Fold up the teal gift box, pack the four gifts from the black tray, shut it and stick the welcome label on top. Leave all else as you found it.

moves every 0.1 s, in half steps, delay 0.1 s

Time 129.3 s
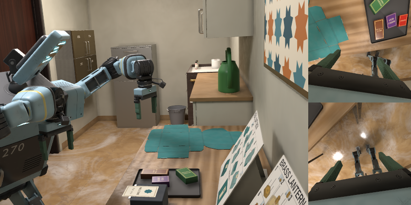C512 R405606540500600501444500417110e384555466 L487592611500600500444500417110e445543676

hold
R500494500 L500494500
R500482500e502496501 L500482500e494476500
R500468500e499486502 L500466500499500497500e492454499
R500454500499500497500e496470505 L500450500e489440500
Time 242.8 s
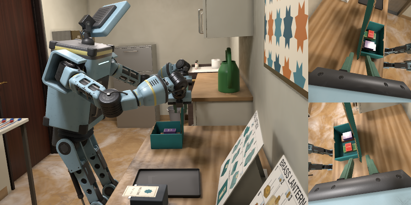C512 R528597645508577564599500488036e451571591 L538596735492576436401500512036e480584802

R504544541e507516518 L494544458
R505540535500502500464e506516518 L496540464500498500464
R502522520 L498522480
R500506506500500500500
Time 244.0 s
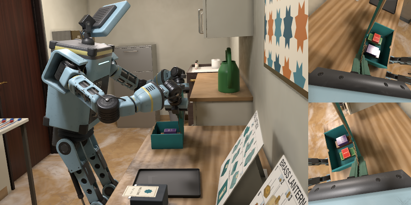C512 R527607655523577560593501464002e447577591 L535606726508577436401500488002e474592802

R484502513500556496500 L480502491500444500500
R483502515500556494500 L480502491499444497500
R482504516500554494500 L478504491498444495500
R481504518501554492500 L477504488498444495500e467540480
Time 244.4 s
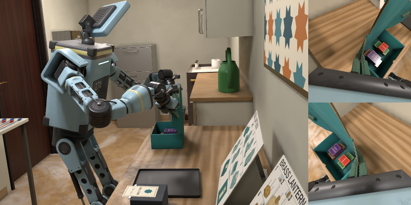C512 R523607656548575545570498429002e439580585 L531606725536575444414503448002e465598806

R481506520502554490500 L478506486497446492500e467546464
R480506522502552486500 L477508484495448491500
R479508524504550484500 L477510484493448491500
R480510526505550483500 L475512483492450488500
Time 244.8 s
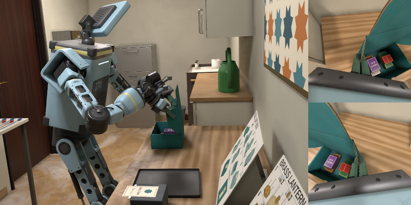C512 R519608659568570522535495407002e436588588 L527607723562569462443505418002e457608800

R480512526506548481500 L473514482490452487500
R478514527509546480500 L471518481488454486500
R475518528509544478500 L467522480485456485500
R469526528511540474500e476554562 L462530482484460482500
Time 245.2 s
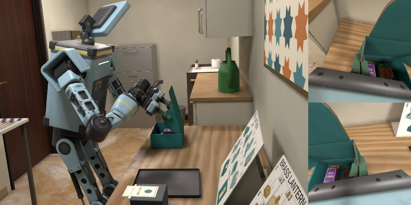C512 R515610662582557496496498400002e433601600 L522609721581556485480502402002e446617788

R462542528511528468500 L456544486481470473500
R457560525511518459500 L453562489480482465500e406516517
R458576523512508457500 L455578489479490463500e411506532
R467576523512502462521 L462576488480498465521e431502525
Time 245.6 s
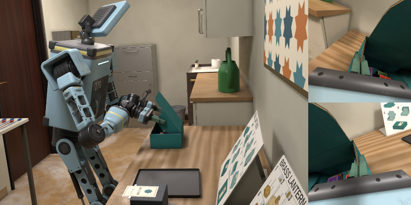C512 R508616665592534480475510404003e423612610 L515615720594534498501490400002e428623785

R481550520506496481500 L477550488490502483500
hold
hold
R492502499 L493502501501502503500
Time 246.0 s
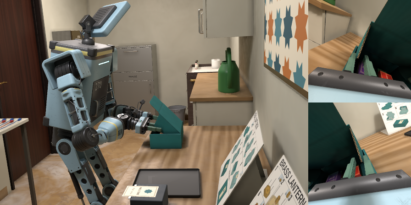C512 R504625668596517480476519405024e415616612 L510625718598517497501481402023e419624787

R470494498498494506500 L476494510505504504500
R457488488493484510500 L470488524510510507500
R464486461489466515500e479444396 L500488552518520508500
R479486437486452518500e481402355 L534488573527528509536
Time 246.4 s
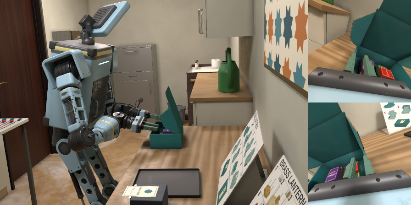C512 R499624667597521485481516403024e412615607 L506624721598520494497484401023e417622792

R492484432482442516500e481372351 L552484578532536511500
R496480442479438513500e480360372 L549478569536540513500
R499474461476436505500e487370403 L539470547540542513500
R505470478476436501500 L530464526540542513500
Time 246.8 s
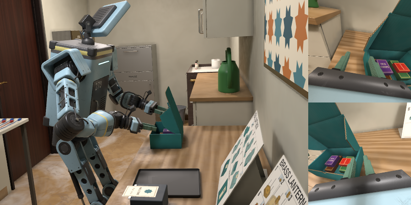C512 R495619654591532525526501403024e408590578 L515619737591533474469509405059e430608818

R507474488477442499500 L520466509537540516500
R508474492480448496500 L513464499533538514500
R504480495482454497500 L508470497529532512500
R504482495486464498500 L505476498524526510500
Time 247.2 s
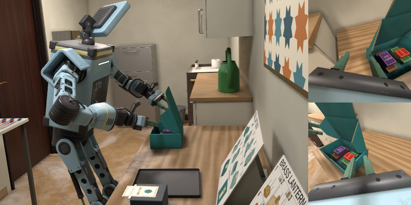C512 R496614652578537551559487420024e408570567 L519612738579548461445527421059e446588831

R504484495490472498500 L504482500518522508500
R503488497490474498500 L504484500517520507500
R502488496490474498500 L507482499517518505500
R504486495490472498500 L507480499519520506500
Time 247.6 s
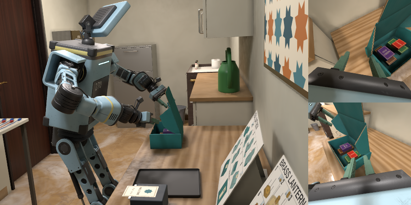C512 R497610651563541566577479440024e413558564 L520607738567560457429536439059e453579833

R504484495488470497500 L507478499520522509500
R504482495489468495500 L506476500522524509500
R502482494489468495526e531444509 L506478500522526509500
R505476498494464493500e528464510 L507470499528532510500
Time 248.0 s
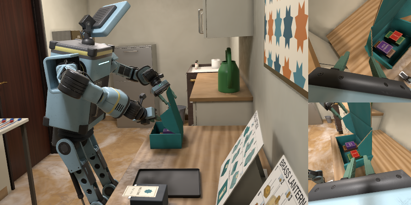C512 R497607651549544576587472460024e420544565 L521603738556570457418540458059e460573833

R511464505503456488500e529486512 L511460500538540514500
R515452515516456483500 L512456503543546516500
R520440524533462477500 L512452503543548516500
R520438530547466476500 L506466500532538511500
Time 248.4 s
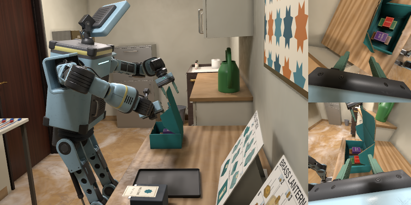C512 R500598652528535590592464485050e426541567 L524594739537586465408538496059e470566827

R522432531554468475500 L503482499516518504500
R518446525543478479500 L499496502
R508474512522490490500
hold
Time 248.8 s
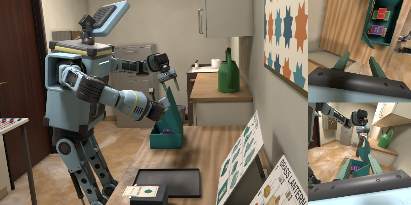C512 R504586657512501599588453490050e434552572 L524591739530591471407534512059e476562822

hold
hold
hold
hold
L502502501
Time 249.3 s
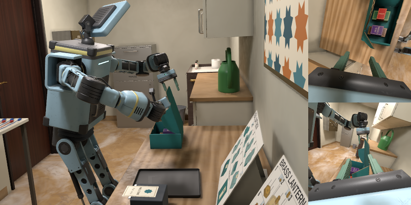C512 R504586657512500599588453490050e435553572 L524591739530591471407534512059e476562822

R500500500
hold
hold
R527540492501502518500 L502514496478508506488
R555580484503502534500 L502528494454516511500
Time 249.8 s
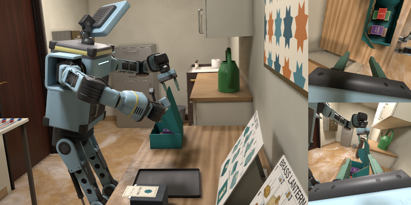C512 R504586657512500599588453489050e435553572 L524591739530591470407534512059e476562822

R558604492505502530500e563550552 L505534498444518513500
R545598502502502516500 L508528497444518513500
R524564504 L507530494445518512500e464528519
L506532492444518509500
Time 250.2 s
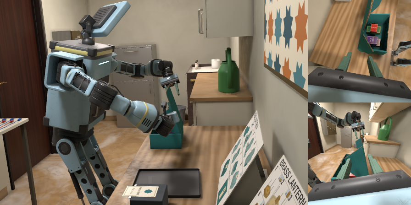C512 R515605656513500599595471488050e446562582 L525597738516576437405530512047e467568830

R500500500500500500500 L509542489442516508500
L511548485447514508500
L509532489466510503500
hold
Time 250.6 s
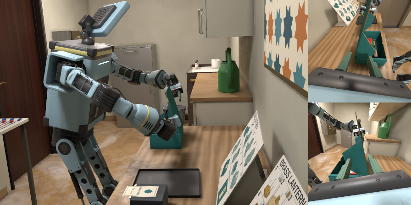C512 R515607656513500599595471488050e447564584 L527604736503549413405528512047e462580827

L499498497498500499500
L498500499
R501502503
R505498515
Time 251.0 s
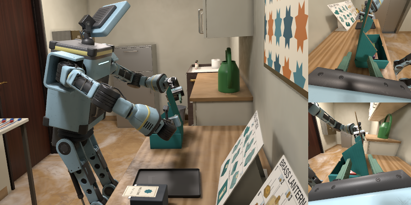C512 R515607656513500599595471488050e447564584 L527607735500540408405529512047e462582826

R506496526
R504496536
R501500539
R500502541
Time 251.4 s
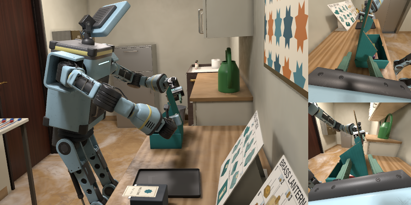C512 R516607660513500599595471488050e449564585 L528607735500540408405529512047e462582826

R504500543500500500497
R509498541501500503500
R516496535500500504497 L501500498501500503500
R521494526501500507497 L506498492502500510500
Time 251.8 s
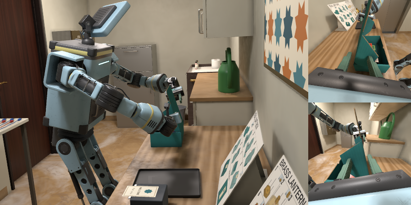C512 R517607669513500599595472488047e451566588 L528607735500540408405529512047e462582826

R525492519502500510497 L508496482502500516497
R523494512501500509497 L504498476502500512500
R519496506500502506497 L496500472
R512498503501502503497 L490502467
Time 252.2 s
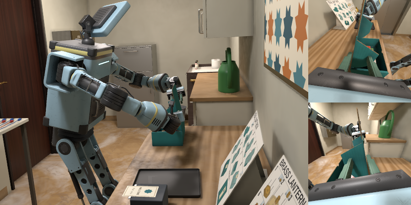C512 R521606673512500599597477488041e455566592 L529606732497541409403521513044e465582823

L484502461500500500506
R501500503500500500497 L484502456
L486502455
R499500502500500500497 L491502455e511504483
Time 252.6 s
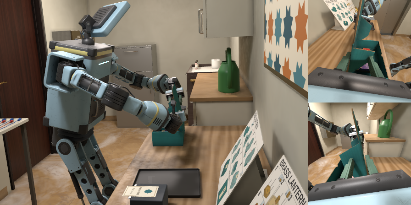C512 R523606674513500599597479488035e456566593 L526606724497542409403521513051e466584821

L495500455500500500497e517502481
R499500502500500500497 L502498455500500500497
L504500460500500500497
R501498503500500500497 L509496469
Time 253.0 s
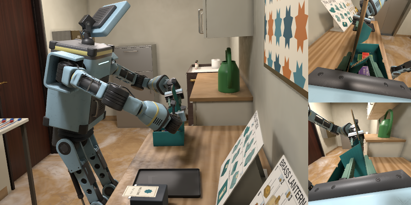C512 R523606674512500599597479488029e456566593 L525607714497542409403520513048e469585816

L510498476500500500497
R499500502500500500497 L510500481
L510500487502500501497
R499500502500500500497 L507498494
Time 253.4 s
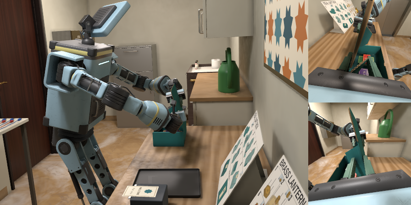C512 R523606674512500599597479488024e456566594 L527606709497541409403521513043e472586812

L503500499500500500497
R498500504500500500497
L502502501502498501497
R499500502500500500497
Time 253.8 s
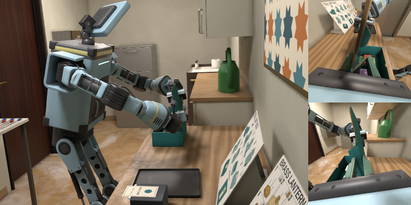C512 R524605674512500599597479488019e456566593 L528606709496540409403521513038e473586811

L500500500503500499497
R497502501500500500497 L500500500
L500500500502500501497
R497502501500500500497
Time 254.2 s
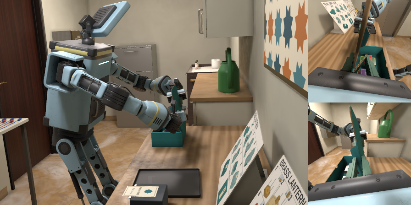C512 R523605674513500599597479488015e456566593 L528606709497541409403521513033e473586811

L500502500502498501497
R500502500499500502497
L500500500503500499497
R500500500500500500497
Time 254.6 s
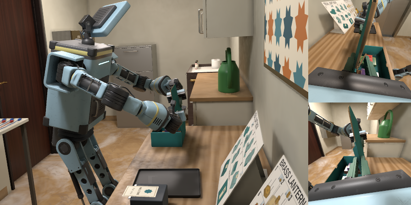C512 R523605674513500599597479488011e456566593 L528606709497541409403520512027e473586811

L503500499502500501497
hold
L500502500500498500497
hold
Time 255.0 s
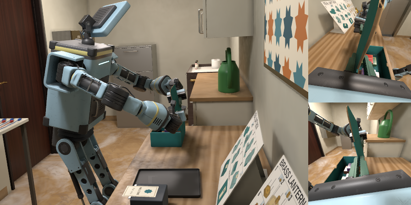C512 R523605674513500599597479487006e456566593 L528606709497541409403520513022e473586811

L500502500502500501497
hold
L500500500500500500497
L500500500
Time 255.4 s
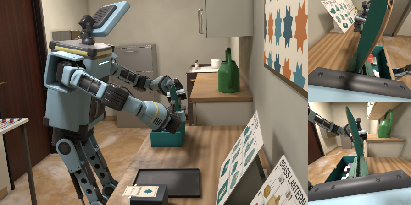C512 R523605674513500599597479487006e456566593 L528606709497542409403520513017e473586811

L500500500500500500497
hold
R500500500 L501500498500498500497
hold
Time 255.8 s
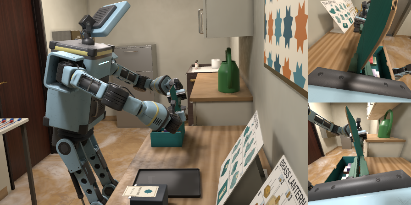C512 R523605674513500599597479487006e456566593 L528606709496542409403521513013e473586811

L500500500500498500497
R494502500 L497502503
R487504495500500500514 L491504507500498500508
R478506484e489492485 L486504518498498499500
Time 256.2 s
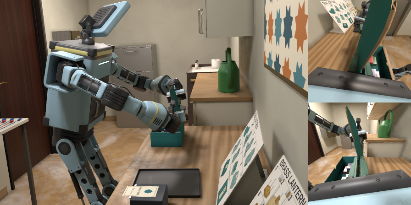C512 R523605674513500599597479487006e456566593 L527606709496542409403521513012e473586811

R476506475499500497527 L483504530499498497520
R479502463498500495500 L488504543500500496500
R482504451500500496520 L497504553500500496519
R488502441 L506500559
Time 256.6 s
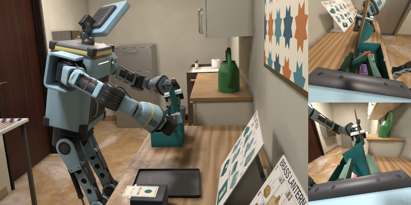C512 R518607667513500599596476487047e452564589 L524607716498541409404523513047e468586817

R493492439500498500496 L510494563503498499500e483476534
R491450455499498497500 L505478571521494496500
R485404474500500496500 L499458575543490490506
R482380490 L494454560555486488500
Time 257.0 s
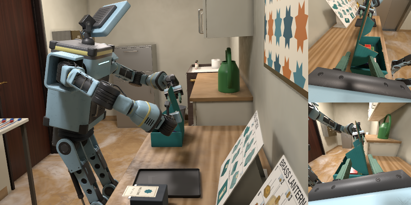C512 R516600657513500599596475488050e447561583 L526604731502551414404525512059e464580825

R483388499e471434466 L494462539556484487500
R493430501 L496470520556484487500
R500476500 L497472512556484487500
L497470507554482486500
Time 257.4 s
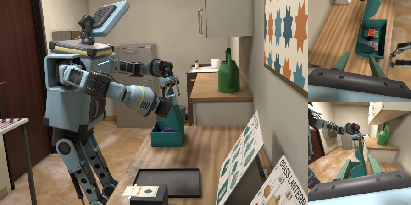C512 R513581656513500599596474488050e441549576 L524596739518580443405530512060e467565831

R500500500 L497468507549484486500
L498478506533490490500
hold
hold
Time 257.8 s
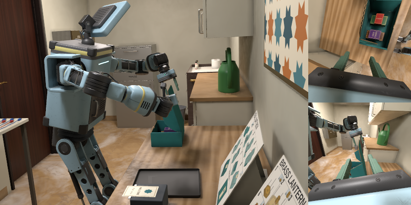C512 R513581656513500599596474488050e441549576 L524591740530591470407535512060e475560824

hold
hold
hold
L499500497
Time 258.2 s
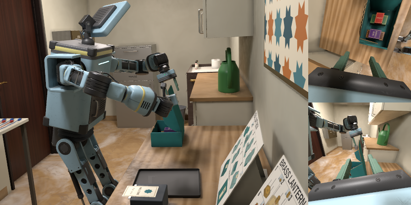C512 R513581656513500599596474488050e441549576 L524591740530591470407534512060e475560824

hold
hold
hold
R504500528
R505500554499502497500
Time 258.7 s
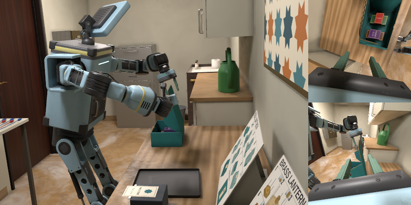C512 R513581656513500599596474488050e441549576 L523591740529591470407534512060e476560824

R507502566 L500500500
R508500564
R508500562501500498500
R507502560501502498460
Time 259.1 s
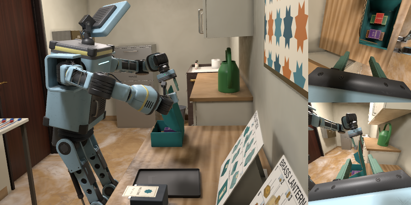C512 R514581669513500599595473487050e446550579 L523591740529591470407534512060e476560824

R504502536501502498460
R502500512498500499460
R500498500500500500467
hold
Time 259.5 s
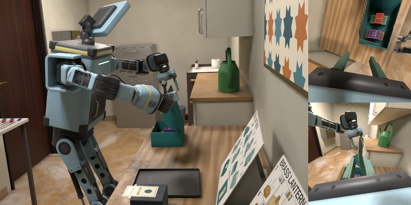C512 R515581677514500599595472487026e449552582 L523591740529591470407534512060e476560824

hold
R498502499499500497500
R484508502496500479500
R468516504494500458500
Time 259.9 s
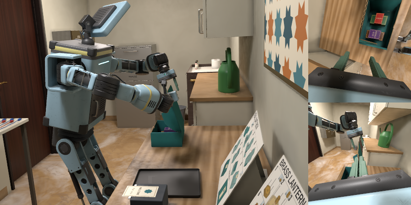C512 R515581677514500599595472487002e449552582 L523591740529591470407534512060e476560824

R461520505491500449500e477520484
R461522505491500449500e476520485
R464526504491498449500
R465526505492500447500
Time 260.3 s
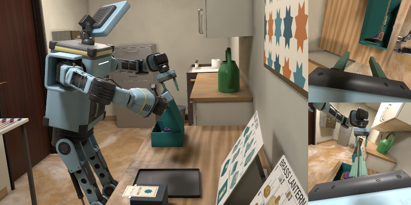C512 R507584678514500599580442489002e444556579 L523591740529591470407534512060e476561824

R467526506493500445500
R467524506493500445500
R470528505492500447500
R472532504492500447500
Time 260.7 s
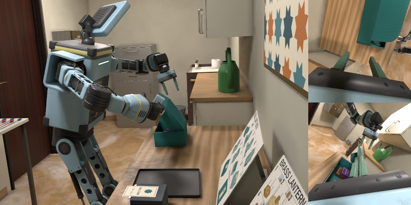C512 R501589679513500599556418492002e439563577 L523591740529591470407534512060e476560824

R475534503492500447500
R477532503492500447500
R479534504492500447500e484528502
R481536503492500447500
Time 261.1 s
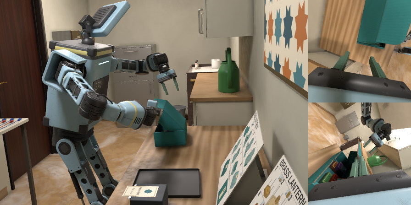C512 R495597679514500599517401497002e434571577 L523591740529591470407534512060e476560824

R486536503492500447500
R488536503490500446500
R488538503490500446500
R490538502492500447500
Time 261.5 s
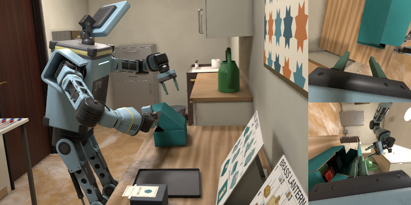C512 R492604680514500599483401502002e430577578 L523591740529591470407534512060e476560824

R495536502492498447500
R497534501492498447500
R499534502491500449500e493524512
R499534502491500449500e493522512
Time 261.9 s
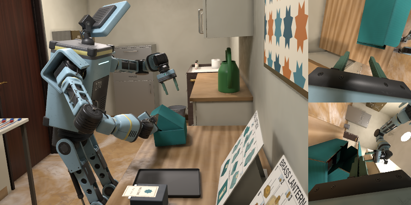C512 R490612680513499599443418507002e427585581 L523591740529591470407534512060e476560824

R502534501490500446500e494524515
R500530500491500450500
R486510503495500476500
R474488504498500504538
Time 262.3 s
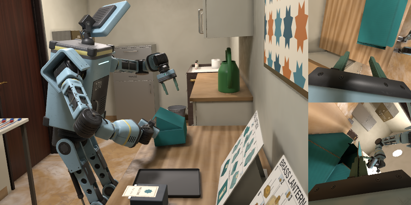C512 R490619680514499599417446511002e426590584 L523591740529591470407534512060e476560824

R477486503
hold
hold
hold
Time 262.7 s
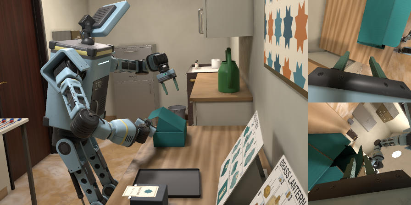C512 R486617681514500599418444511032e423589582 L523591740530591470407534512060e476560824

hold
R500500496
R497500471
R495500446496500498460 L498494495502500501500
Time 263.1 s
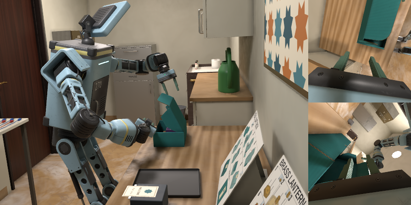C512 R486618681514500599418444511040e423589582 L523591740529591470407534512060e476560824

R507504448474492489500 L485462470508498497500
R523508466450484479500 L470428442516494494500
R533508473440482472500 L471426420518494493500
R534510471438482472500 L479446406516494492500
